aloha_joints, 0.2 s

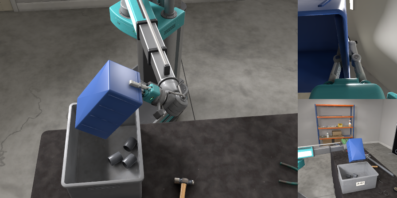R joints -53 168 146 -127 -96 -5, 634 528 475, 57 -56 60, -43 42 80, 3. Torso joints 599. Camera 1157 1052 1237, -50 -43 -75, -65 76 0
[-0.933, 0.168, 0.146, -2.220, -1.680, -0.087, 0.04, 0.599]

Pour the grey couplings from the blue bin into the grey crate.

[-0.930, 0.167, 0.145, -2.229, -1.677, -0.087, 0.01, 0.627]
